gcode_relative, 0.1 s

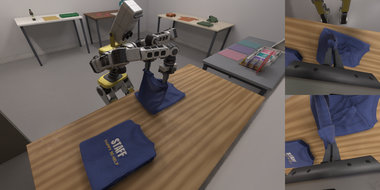R 477 -32 1032, -2 -8 -100, 29 95 -8, 4. L 295 22 1031, -3 -9 -100, 29 95 -9, 8. Base. Camera 797 -704 1540, -45 61 -65, 79 61 2

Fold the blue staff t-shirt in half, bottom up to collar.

T1 G91 G1 X-2.7 Y-7.2 Z0.2 A-0.1 B0.4 C-1.0 S2.3
T2 G91 G1 X-1.0 Y-5.3 Z-0.1 A0.3 B0.1 C-1.0 S7.5
M100 (base) 1.8 0.0 1.0
